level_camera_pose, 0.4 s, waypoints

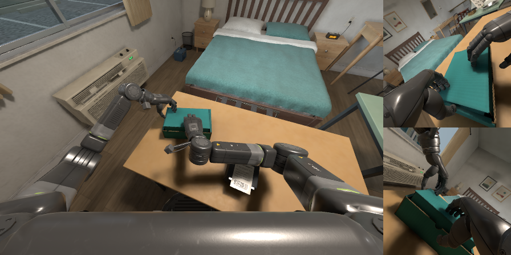R -16 513 351, -7 90 43, -14 -44 89, 62, tips 14 9 124, 21 86 125, 4 86 125, -12 86 122, -27 88 109. L -118 513 452, 19 98 -4, -80 13 -59, 45, tips 14 -15 124, 21 -75 125, 4 -76 125, -13 -78 121, -27 -80 109. Base. Head 0 54. Camera 1411, 0 82 57, 100 0 0
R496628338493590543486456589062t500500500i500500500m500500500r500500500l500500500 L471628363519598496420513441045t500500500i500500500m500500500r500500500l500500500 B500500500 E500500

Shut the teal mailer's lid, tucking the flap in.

R495630336499599513490487599062t500499500l500499500 L471630363511599491420504440025t502488499i500506500m500506500r500510500l500510500
